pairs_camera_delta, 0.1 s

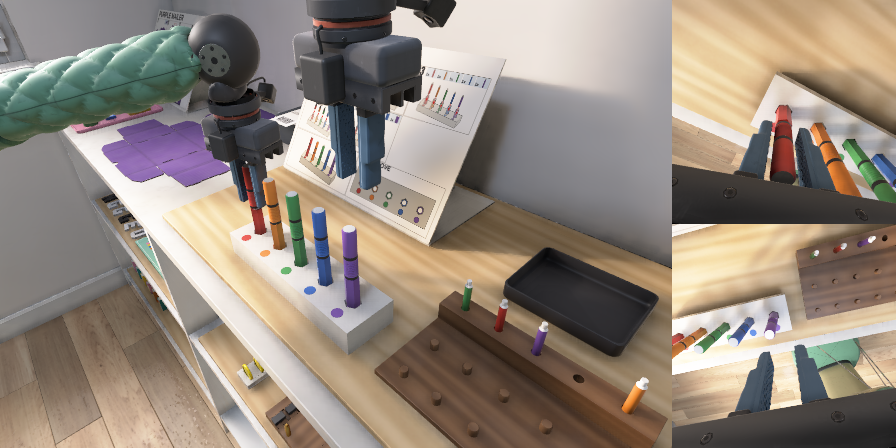R 21 -53 405, 7 83 56, 65 39 -65, 24. L -127 -44 638, 6 82 57, 82 28 -50, 26. Camera 435, -6 -82 -56

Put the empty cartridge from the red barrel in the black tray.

R: position x=+0 y=+0 z=+0 | L: position x=+1 y=+0 z=+1 rotation rx=+1.6 ry=+22.3 rz=+15.2
